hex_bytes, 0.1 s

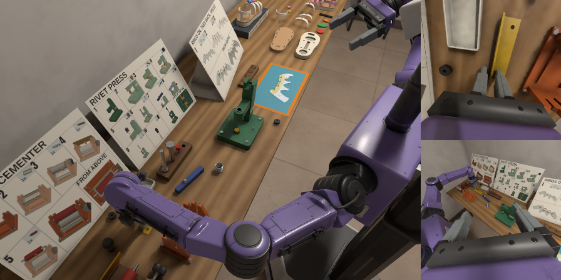R 378 444 791, -85 46 -24, -30 -6 95, 94. L -210 861 424, 3 100 8, 92 1 -40, 20. Base. Camera 1649, 0 75 66, 100 0 0

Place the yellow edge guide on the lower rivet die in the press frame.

800800800800800800000800800800800800800CAB800800800
